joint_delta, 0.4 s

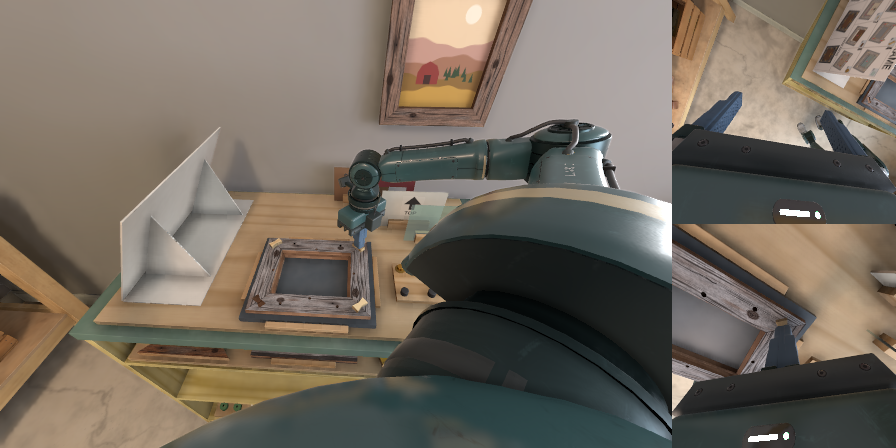R joints 63 85 -80 112 81 -75 32, 359 -413 61, 1 0 -100, -6 -100 0, 0. L joints 112 35 -79 59 96 -99 -6, 594 256 416, 29 -19 -94, -56 -83 -1, 110. Torso joints 448. Base. Head -45 42. Camera 86 -56 523, 53 -53 -67, -71 -71 0

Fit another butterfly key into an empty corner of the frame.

R489492491490494509498500 L502492499489499498497500 T498 B500500500 E501500
